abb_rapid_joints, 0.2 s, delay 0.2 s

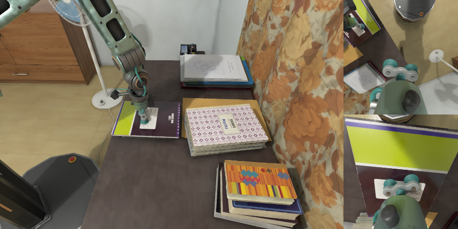R joints 119 2 -14 109 -11 -10 18, 478 -329 36, 0 0 -100, 42 91 0, 0. L joints 134 -9 56 77 58 -52 -3, 528 -47 332, 0 0 -100, 0 100 0, 40. Torso joints 671. Camera 213 -802 590, 46 53 -71, 74 -67 -2
T_ROB_R: MoveAbsJ [118.8,2.1,-14.0,109.3,-11.2,-10.1,18.1], vmax, fine, tool0;
T_ROB_R: g_MoveTo 0.0;
T_ROB_L: MoveAbsJ [134.3,-9.4,55.8,76.7,58.2,-51.6,-2.6], vmax, fine, tool0;
T_ROB_L: g_MoveTo 40.0;
Set_torso [670.7];

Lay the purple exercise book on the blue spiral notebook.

T_ROB_R: MoveAbsJ [117.8,2.2,-13.8,108.8,-11.1,-9.4,18.1], vmax, fine, tool0;
T_ROB_L: MoveAbsJ [134.2,-9.4,55.7,76.6,58.2,-51.7,-2.6], vmax, fine, tool0;
